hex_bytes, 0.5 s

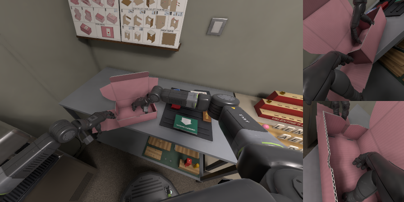R -73 565 430, 0 100 1, -92 -1 39, 79, tips 15 0 124, 21 94 126, 4 94 125, -13 95 122, -28 95 107. L -258 541 311, 12 97 21, -48 24 -84, 96, tips 15 12 123, 21 -103 125, 4 -106 125, -12 -107 121, -28 -104 102. Base. Head -12 44. Camera 1382, 1 73 68, 100 -1 0

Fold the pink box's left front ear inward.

7F58008068008008002D6800800800800800800800800800800800800800800800B266CA7D364E7E972D0008008008007FD7E27F4800800800800800800800800800800800800800800
